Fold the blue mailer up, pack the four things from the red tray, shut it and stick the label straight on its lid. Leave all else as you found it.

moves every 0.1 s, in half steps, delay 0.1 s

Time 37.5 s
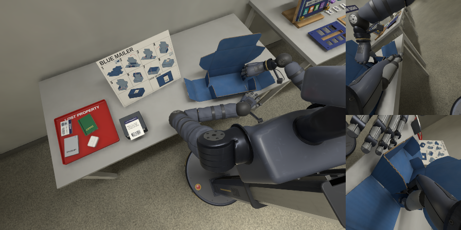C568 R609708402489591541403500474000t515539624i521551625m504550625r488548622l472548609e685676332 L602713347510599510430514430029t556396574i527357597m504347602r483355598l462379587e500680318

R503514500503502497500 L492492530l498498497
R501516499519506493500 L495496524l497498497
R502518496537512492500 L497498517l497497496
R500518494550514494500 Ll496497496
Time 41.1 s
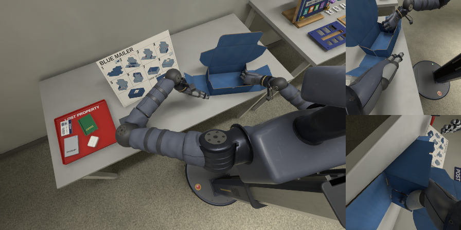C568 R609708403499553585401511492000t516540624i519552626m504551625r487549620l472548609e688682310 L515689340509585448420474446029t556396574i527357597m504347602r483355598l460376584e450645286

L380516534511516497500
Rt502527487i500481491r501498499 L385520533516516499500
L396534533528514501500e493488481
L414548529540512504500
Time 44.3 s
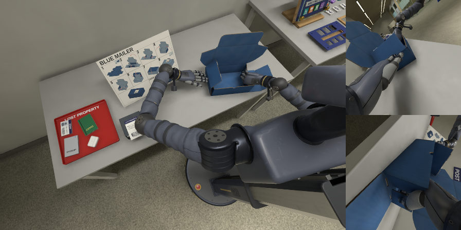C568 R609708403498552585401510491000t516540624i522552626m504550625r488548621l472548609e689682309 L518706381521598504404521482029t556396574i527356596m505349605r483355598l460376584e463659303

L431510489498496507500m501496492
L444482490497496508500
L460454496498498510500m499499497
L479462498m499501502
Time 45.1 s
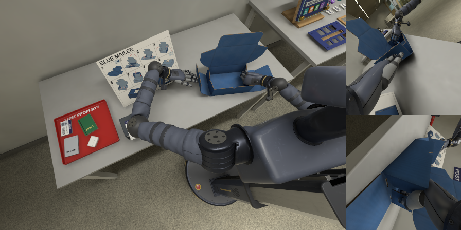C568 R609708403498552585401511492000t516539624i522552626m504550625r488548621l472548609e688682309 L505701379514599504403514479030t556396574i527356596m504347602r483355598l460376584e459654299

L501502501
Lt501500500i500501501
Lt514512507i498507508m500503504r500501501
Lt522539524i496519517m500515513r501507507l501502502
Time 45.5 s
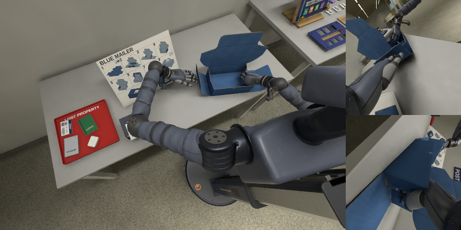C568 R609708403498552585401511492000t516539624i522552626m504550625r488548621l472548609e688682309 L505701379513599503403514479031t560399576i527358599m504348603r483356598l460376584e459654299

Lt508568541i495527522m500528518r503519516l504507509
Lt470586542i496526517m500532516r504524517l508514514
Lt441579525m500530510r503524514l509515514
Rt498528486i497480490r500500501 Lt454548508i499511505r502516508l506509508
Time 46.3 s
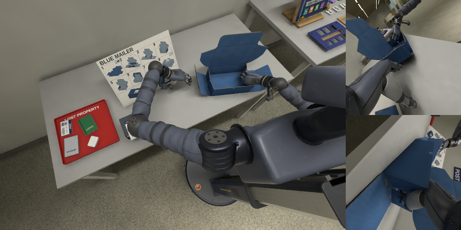C568 R609708403498552585401511492000t516539624i522552626m504550625r488548622l472548609e688682309 L506701379515599503403515480096t516509623i521397625m504395625r488395622l471397603e459654300

L593470511505518465500t499484501i500514500m500512500l501509504
L606466512505514470500t500487500i500511500m500512500r500511500l500509504
L599470514503506480500t500488500i500512500m500512500r500511500l500508503e525516526
L585478510502500482500t500487500i500513500m500512500r500511500l500512502e521514519
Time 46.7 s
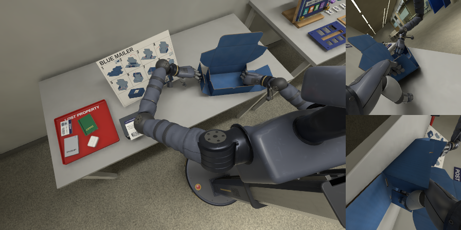C568 R609708403498552585401511492000t516539624i522552626m504550625r488548621l472548609e688682309 L527694381535594504407535490062t515490624i521414625m504412625r488411622l472408608e465659305

L575486509502500479500t500490500i500512500m500512500r500511500l500514501
L569496509502500479500t500497500i500505500m500507500r500512500l500511500
L566504509503500477500t500498500i500504500m500505500r500505500l500504500
L561510508502500479500t500502500i500501500m500501500r500505500l500502500
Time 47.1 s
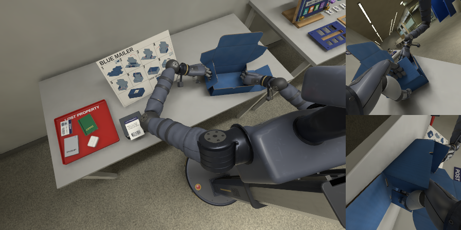C568 R609708403498552585401511492000t516539624i522552626m504550625r488548621l472548609e688682309 L542692382549587505413549491042t515482624i521425625m504424625r488424622l472423609e471665308

L555514508502500482500t500492499i500505500m500502500
L548514507t501481496i500510498m500505499
L544512508500498500500t502474493i500514497m500508498
L538518511498498510500t499506501i500495501m500500501
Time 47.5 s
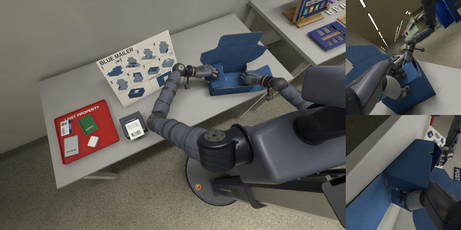C568 R609708403498552585401511492000t516539624i522552626m504550625r488548621l472548609e688682309 L554694384555584506417555490018t516466621i521436624m504431624r488426622l472424609e477670310

L532522513498500518500t499515503i500490502m500497501e511486529
Rr500499499 L527526511498502527500t498517503i500488502e504476533
L517522506496500531500t499509501i500496500
L507518502495500535500i500501500
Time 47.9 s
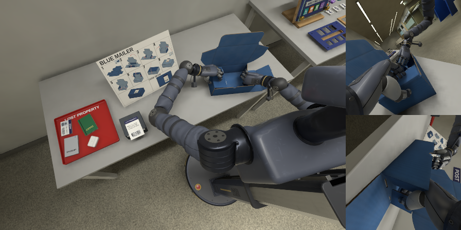C568 R609708403498552585401510491000t516539624i522552626m504550625r488548621l472548609e689682309 L557698385540591505409541490044t515485625i521424626m504427625r488426622l472424609e478666316

L503518500495500538500t500502500m500499500
L503520503495500538500t501491499i500504499m500501500r500505500l500505500
L503524503495500538500t501488499m500502500
L501528501495500538500
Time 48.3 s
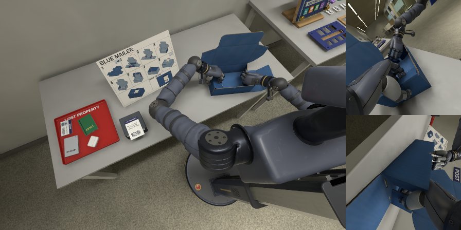C568 R609708403498552585401510492000t516539624i522552626m504550625r488548621l472548609e689682309 L557702385514599501402514489037t515479624i521428625m504427625r488430622l472428609e479659323

L503530500496500537500i500502500m500502500l500502500
L504532502498500532500t500494499i500503500m500503500r500502499l500502500
L506528503497500528500t500494499i500504500l500502500
L503522503498500521500m500502500l501503500
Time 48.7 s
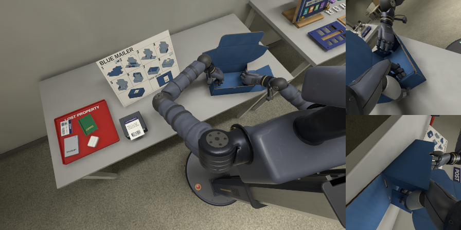C568 R609708403498552585401510491000t516539624i522552626m504550625r488548621l472548609e689682309 L557708385489599499401489489031t515476624i521430625m504430625r488432621l472430609e484655329

L501516501498500516500t500496500i500501500r500499500
Lt500498500
Lt500498500i500499500m500500501
Lt500498499m500499500
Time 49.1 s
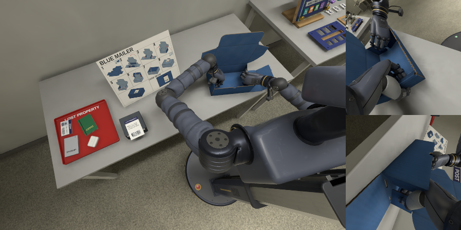C568 R609708403498552585401510492000t516539624i522552626m504550625r488548621l472548609e689682309 L557710386482598499402482489033t515477624i521430625m504429625r488431621l473432609e486654331

L499506501t500499500r500499501
Rt498528486i497479489r500499500 L499508501t500495499i500503500m500502499
L494514500t501484497i500509499m500505499r500501500
L493518498t502480495i500510498m500505499r500503499
L492514500t502480495i500510498m500505499r500503499l500501500
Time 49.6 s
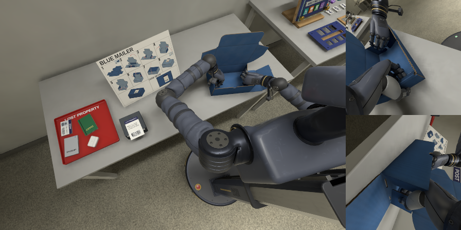C568 R609708403498552585401510492000t516539624i522552626m504550625r488548621l472548609e689682309 L557711385482598499402482489028t515475624i521432625m504431624r488431622l473432609e486655330

L493510498t502480494i500510497m500505499l500502500
L494508500i499510497m500505499r500502500
L494506500t502482494i499511497m500506499l500502500
L494504500t502482494i499512497
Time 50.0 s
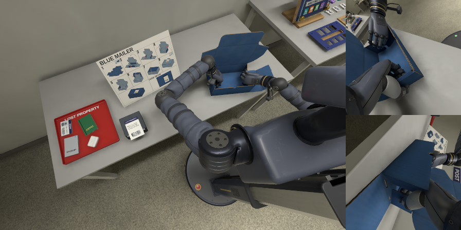C568 R609708403498552585401510492000t516539624i522552626m504550625r488548621l472548609e689682309 L555712385482598499402482489020t515469623i521435624m504434624r488434621l473434609e485655330

L494504500t502481494i500512497m500507498r500502500
L493504498t502481494i500513496l500501500
L493504498t503480493i500515495m500508497r500503499l500502500
L494504500t503480493i499516495m501509497r500504499
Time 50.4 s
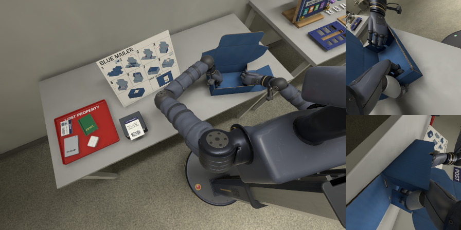C568 R609708403498552585401510492000t516539624i522552626m504550625r488548621l472548609e689682309 L554712385482598499402482489015t515465622i521435624m504435624r487435621l473436609e485655329

L494502500t503480493i499517495m501510497
L492502500t503479492i499517494m501510497l500501500
Lt503479491i500519493m500511496r501503499l500502500e494494500
Lt503479491i500520493m500511496r501504499
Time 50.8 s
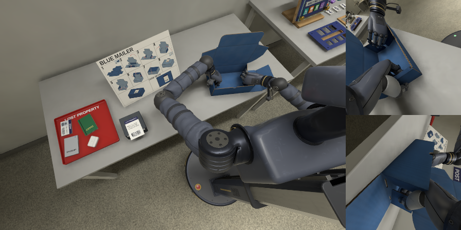C568 R609708403498552585401510492000t516539624i522552626m504550625r488548621l472548609e689682309 L553712385483598498402483489011t515462622i520437625m505437625r487437621l473438609e484655329

hold
hold
Lt502478491i498519492m500511495l500502500
L496500501494500494500
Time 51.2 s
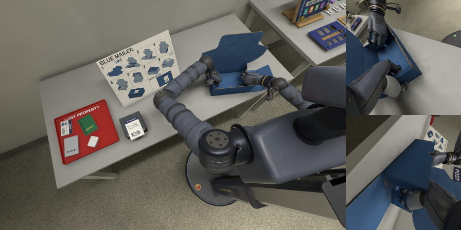C568 R609708403498552585401510492000t516539624i522552626m504550625r488548621l472548609e689682309 L553712385483598498402483489009t516462622i522439625m504438625r488438621l473439609e484655329

L496498504481498480500
L496496507468496464500
L493496504461494454500i499520492m501512495r500503499l500502499
L493498501464492454500
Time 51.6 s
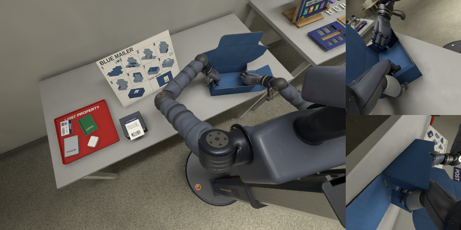C568 R609708403498552585401510492000t516539624i522552626m504550625r488548621l472548609e689682309 L553712385500598482401498489007t515462622i521440624m504440624r488439620l473440609e486659329

L496508501479494473500t503477490m501510496
L499518501492496491500
L496528501t504473488i498514494m500506498r500500501
L496536501
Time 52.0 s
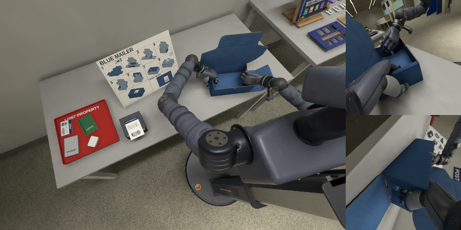C568 R609708403498552585401511492000t516539624i522552626m504550625r488548621l472548609e688682310 L553711385516595472402513487006t515464623i521443624m505443623r488441620l472442609e488661328

L497544500t503471487i499512495m500505498
L497548500t503472487r500502500
hold
hold
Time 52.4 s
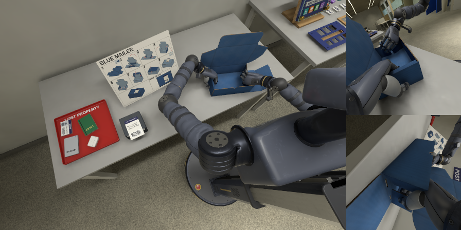C568 R609708403498552586401511492000t516539624i522552626m504550625r488548621l472548609e688682310 L553712385515595475402513488004t518463623i520445623m504445623r488442621l472443608e489661328

Lr500502500
Lt500478491i500508497m500502499r500501500
Lt500481493i500506498m500501500
Rt497528486r500498499 Lt499484494i500504498m499500500
Lt499486495i500503499l501499501
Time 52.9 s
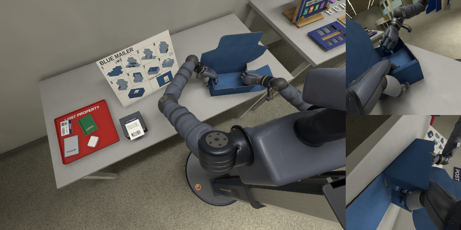C568 R609708403498552585401511492000t516539624i522552626m504550625r488548621l472548609e688682310 L553712385515596475402513488004t518464623i521445623m504444623r488444621l472443608e488661328

Lt499487496m500499500
Lt498488496i500502499
Lt498488496l501501500
L496540496t498488497i499501500
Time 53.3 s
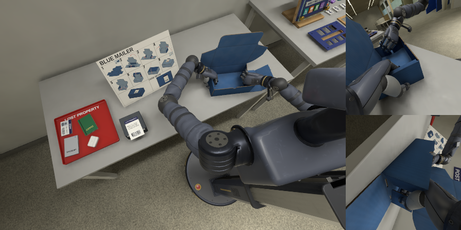C568 R609708403499552585401511492000t515539624i522552626m504550625r487548621l472548609e688682310 L554713385515596476402513488006t518465623i521445623m504443623r488444621l472442609e488662328

Lt498489497
Lt499492498i500501500
Lt500498499i501500499l500499500
Lt500500499i501499500m500499500r500499500l500498500
Lt500501499i500497500m500497500r500497500l500497500
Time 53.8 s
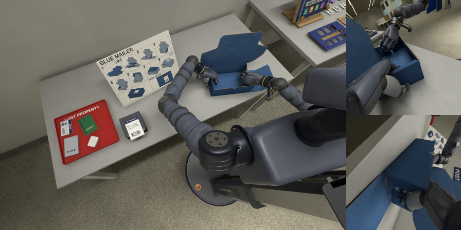C568 R609708403499552585401511492000t515539624i522552626m504550625r487548621l472548609e688682310 L554713385516596476402513488009t518468624i521445623m504443623r488444621l471442609e488662328

Lt500502499i500496500m500496500r500496500l501496500
Lt500504500i500493501m500493501r500492500l500493500
Lt498511501i500488502m500488502r500487501l501487500
Lt497511501i500488502m500489501
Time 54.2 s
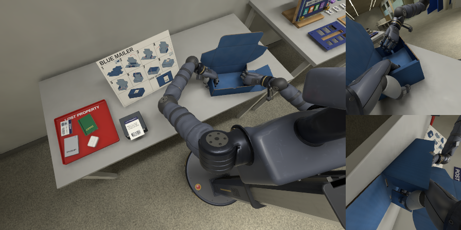C568 R609708403499552585401511492000t515539624i522552626m504550625r487548621l472548609e688682310 L554713385517596477402514487023t517474624i521436624m504435625r488434621l471434609e488662327

Lt498506501r500492501l502491500
Li500496500m500497500
Li500498500
hold
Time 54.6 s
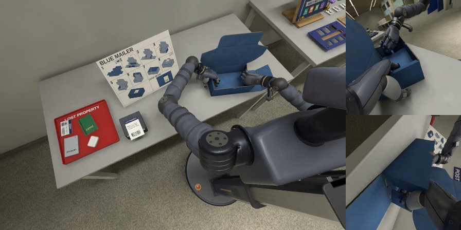C568 R609708403499552585401511492000t515539624i522552626m504550625r487548621l472548609e688682310 L554713385517596477402514487037t516480625i521428625m504427625r488427622l472425609e488662327

Li500499500m500499500l501499500
hold
hold
L490536496r499500500
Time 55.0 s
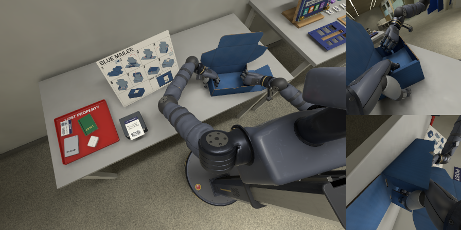C568 R609708403498552585401511492000t515539624i522552626m504550625r487548621l472548609e688682310 L554713385517596477402514487038t516480625i521427625m504427625r488426622l472424609e488662327

hold
L490538496
hold
L489538494
hold
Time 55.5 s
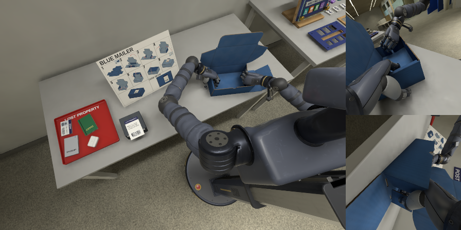C568 R609708402499552585401511492000t515539624i522552626m504550625r487548621l472548609e688683309 L554714386517596477402514487038t516480625i521427625m504427625r487427622l472425609e488662327

L490540493
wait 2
L489510494t499494500i500504500m500504500r500506500l501504500
Rt496527487m501496498r501497499 L490486493
L493484496t500494500i500504500m500504500r500506500l501504500e498488507
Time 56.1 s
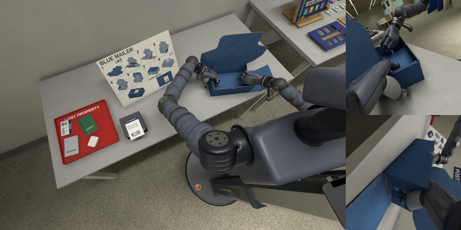C568 R609708403498552585401511492000t515539624i522552626m504550625r488548621l472548609e688683309 L553712385516595473402513486031t515476625i521430625m504430625r487431622l472428610e488662327

L497490500t500495500i500504500m500504500r500506500l501505500
Lt500495500i500504500m500504500r500506500l500505500
Rt496526487i497479490r500498499 L500500500t500495500i500504500m500504500r500506500l500505500
R493514501 L493502496t500495500i500504500m500504500r500506500l500505500
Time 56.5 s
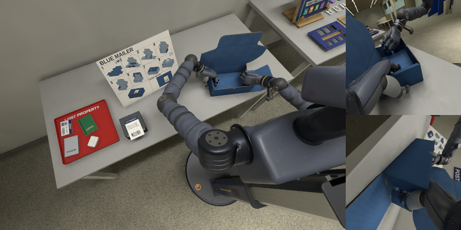C568 R609708402498552585401511492000t515539624i522552626m505550625r488548622l472548609e688682309 L553711384517594470402513485019t515469625i521435625m504435625r487439622l472434610e488661328

R482514498503498500500 L485502490500498500500t500495500i500504500m500504500r500506500l500506500
R466512494503494500500 L469502482500494500500t500495500i500505500m500504500r500506500l500506500
R451512486501492499500e467524501 L454502472500492500500t500495500i500505500m500505500r500506499l500506500
R433512481501490499500e453534500 L439502462499490499500t500494500i500505500m500505500r501501499l500503500
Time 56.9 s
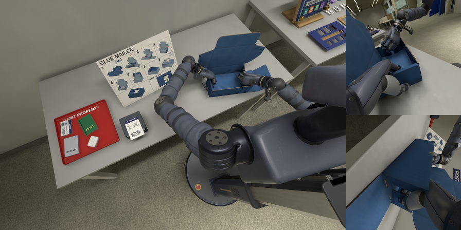C568 R602709401495552585401510488000t515539624i521552626m505550625r488548621l472548609e685685310 L547711380518594471403513482010t515465625i521440625m504440625r487443623l472441610e481661323

R421512478503488500500 L427502456499488499500t500499499i500505500m500505500l500499500
R414512477504488499500 L422502453500486500500i500502500m500505500
R411512474504486499500 L422502450500486500500t500491498i499503499m500501500r500502499l501502499e435488426
R411512474503486500500 L422502450499486501500t501480494i499508497m500503498r500503499
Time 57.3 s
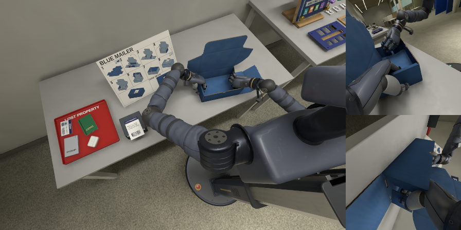C568 R585709396488552584403510479000t515539624i521552626m505550625r488548621l472548609e674691313 L532711371521594473405514473007t515464625i521442626m504443626r488443622l472441609e468660309

R416512475503488500500 L425502453499488501500t503471488i499513494m500506496r500504498
R425512480503490500500 L434502460500488500500t503469486i499516493m500508495r501505498l500501500
R438512484503490500500t497526488i498480490m500497498 L447502468499490499500
R456512489504492499500e467510501 L462502478499492499500m501508496l500502500
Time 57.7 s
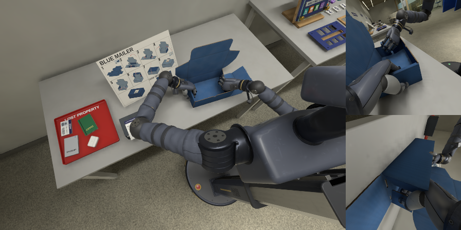C568 R569709392481552583405510471000t515539624i521552626m505550625r488548622l472548609e664695316 L518711362523594474407513465004t515461625i521443625m503442625r488442622l472441609e459657296

R470512492 L476502487
R485512495503498500500 L487502495
hold
hold
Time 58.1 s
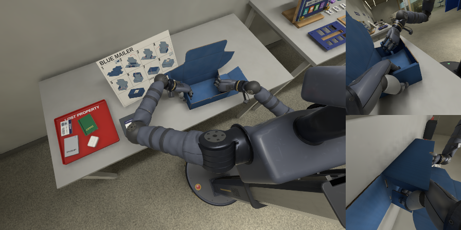C568 R565709391479552582405510469000t514539624i520552626m504551625r488548622l472548609e661696317 L515711360523594474408513464004t515461625i520443625m504442625r488443622l472442610e458657293

Lt502478491i500512495m500506497r500504499
Lt501492498i500504499m500502499r500501500l500501500
Lt500501500i500499500m500499500r500499500l500499500
Lt500502500i499498500m500498500r500498500l500497500
Lt500502500i499497500m500497500r500496500
Lt500503500i500496500m500496500r500495500l500497500
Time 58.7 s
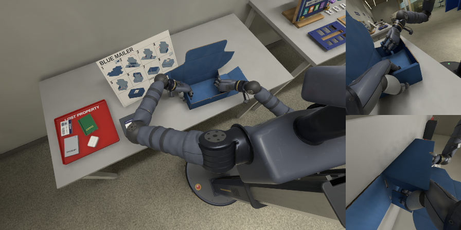C568 R565709391479552582405510469000t514539624i520552626m504551625r488548622l472548609e661696317 L515711360524594474408513464009t515464625i520441626m504441625r488441622l472440610e458657293

Lt500513499i500489500m500489500r500489500l500487499
Rt499526488r501497499 Lt500516499i501487500m500487500r500488499l500483499
Lt500512499i500491500m500491500l501488499
Lt500505500l500496500
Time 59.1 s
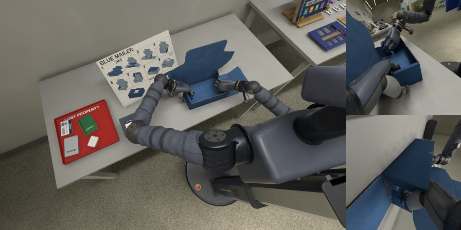C568 R565709391479552582405510469000t514539624i520552626m504551625r488548622l472548609e661696317 L515711360524594474408513463034t515477624i521428626m504428625r487429622l473425609e458657293

Li500499500
hold
Ll500501500
hold
L500496500
L501478501503500506500
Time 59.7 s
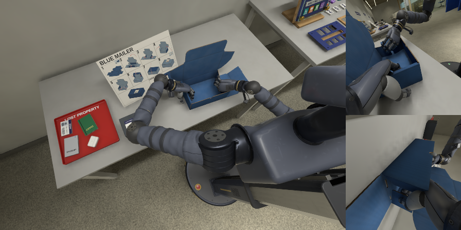C568 R565709391479552582405510469000t514539624i520552626m504551625r488548622l472548609e661696317 L515711360524594474408513463038t515480625i521427626m504427625r487426621l473424609e457656293

L503454503508502512500
L503430506512504519500
L504420507515504522500
L504426507514502520500e484458507
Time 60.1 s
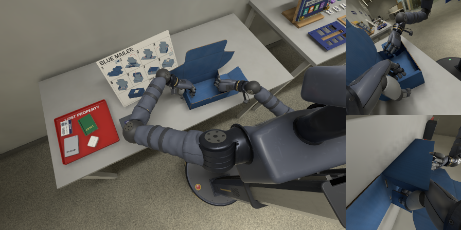C568 R565709391479552582405510469000t514539624i520552626m504551625r488548622l472548609e661696317 L515698361512598482406505466038t515480625i521426626m504427625r487426621l473424609e454650293

L503442506511502514500
L501466504505502509500
hold
L500500500500500500500
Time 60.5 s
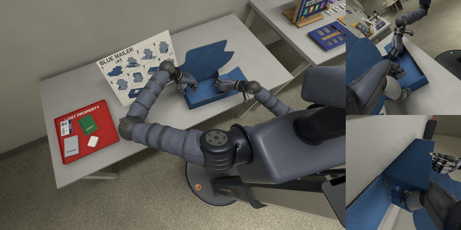C568 R565709391479552582405510469000t514539624i520552626m504551625r488548622l472548609e661696317 L515689362504599487406500467038t515480625i521426626m504427625r487426621l473424609e453646294

hold
Rt500520491i500485493m500498499r500498499 L501500501
Rt500507498i500495498m500499500r500499500 L514500506503494500500
Rt500499500i499501500m500501500r500501500l500501500 L525498512506486503500
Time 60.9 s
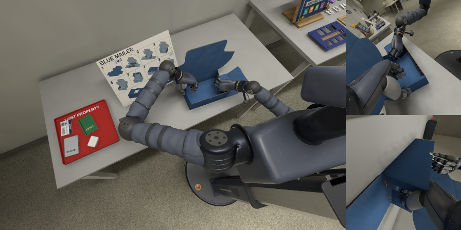C568 R565708391479552583405510469000t515538624i522552626m504551625r488548622l472548609e661696317 L516689362504599488406500465038t515480625i521426626m504427625r487426621l473424609e453646294

Rt499498500i498502500m500502500r500503500l500502500 L538498516508480506500
Rt499497500i499503500m500504500r500504500l499504500 L548498521511476506500
Rt499497500i499504500m500505500r500505500l499505500 L552504520513474505500
R500508503t500488500i500514500m500512500r501513500l499519501 L549514520513474505500
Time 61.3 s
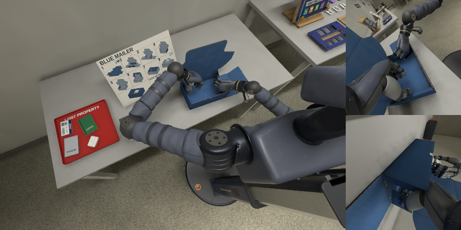C568 R565709390479553582405510469005t514535624i520556626m504555625r488552622l472551609e661696317 L526689366502600496413499450038t515480625i521426626m504427625r487426621l473424609e454647296

R503494503500500514500t500484500i501514500m500512500r500517500 L535532514508482503500
R503474503495500530500t501485499m500511500l500511500 L520548506504490502500
R510444502479498533500t501490499r499508500l501507499 L507558502
R516424499461494529500t501500500 L501560501
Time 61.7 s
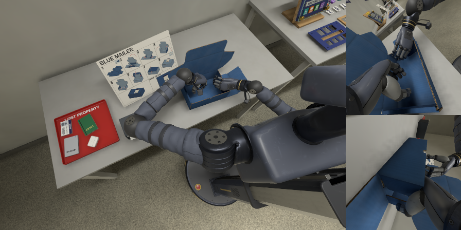C568 R566703390470555578405493469036t515518624i521569626m504568625r488569622l472569610e666694318 L531698368500600500418500442038t515480625i521426626m504427625r487426621l473424609e457652297

R520422498447488514500t500506501e525462570 L500560500
R524432496441484499500 L500558500
R537440501441486487500 L499552501
R556450507444490485500t500502500 L500544500
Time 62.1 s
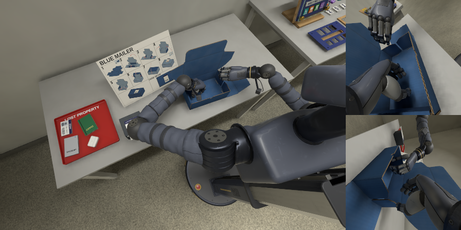C568 R571689389463579548408477467031t515523625i521570626m504569625r487570622l472572609e670685334 L531711369500600500418500442038t515480625i521426626m504427625r487426621l473424609e459656296

R583474515457498481500 L501530499
R606496521472506477500 L500520500
R615510525479510475500 L500510500
R614512527482512476500 L500508497t499499500
